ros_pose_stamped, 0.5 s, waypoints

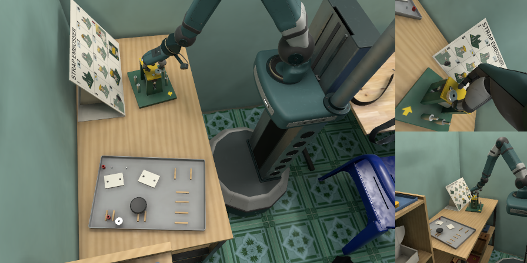R 506 -191 154, -2 -26 -97, 100 -7 0, 18, tips 10 22 124, 15 68 125, 7 43 74. Base. Camera 580 618 1083, -17 -46 -87, -97 21 8
pose: {position: {x: 0.5065, y: -0.1911, z: 0.1544}, orientation: {x: 0.725, y: 0.677, z: -0.097, w: 0.088}}
gripper: {position: 0.0182}
thumb: {thumb_x: 0.0101, thumb_y: 0.0224, thumb_z: 0.1243}
index: {index_x: 0.0154, index_y: 0.0680, index_z: 0.1251}
middle: {middle_x: 0.0065, middle_y: 0.0431, middle_z: 0.0740}
base: {forward: 0.0000, left: 0.0000, turn_left: 0.000}

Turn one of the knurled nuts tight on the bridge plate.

pose: {position: {x: 0.4782, y: -0.1960, z: 0.1545}, orientation: {x: 0.736, y: 0.664, z: -0.099, w: 0.090}}
gripper: {position: 0.0143}
thumb: {thumb_x: 0.0158, thumb_y: 0.0251, thumb_z: 0.1245}
index: {index_x: 0.0152, index_y: 0.0676, index_z: 0.1253}
middle: {middle_x: 0.0065, middle_y: 0.0432, middle_z: 0.0741}
base: {forward: 0.0000, left: 0.0000, turn_left: 0.001}
